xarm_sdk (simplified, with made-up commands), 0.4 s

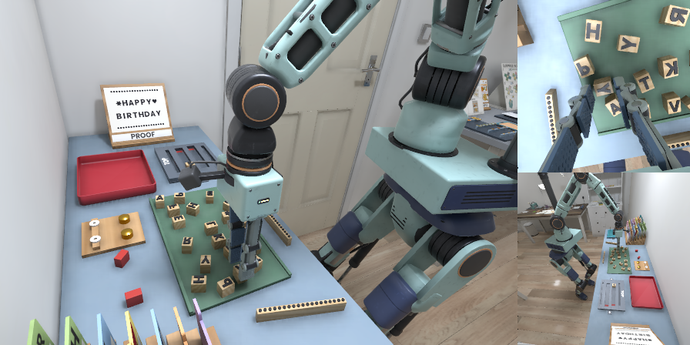R 472 188 52, 0 0 -100, 30 -95 0, 30. Base. Camera 546 547 427, -21 -85 -48, -98 19 9
arm.set_servo_cartesian([472.0, 187.7, 52.0, -179.8, 0.2, 17.6])
arm.set_gripper_position(184)
base.move(0.0, 0.0, 0.0)

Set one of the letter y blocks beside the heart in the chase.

arm.set_servo_cartesian([472.1, 187.9, 43.8, -179.8, 0.2, 17.6])
base.move(0.0, 0.2, 0.0)
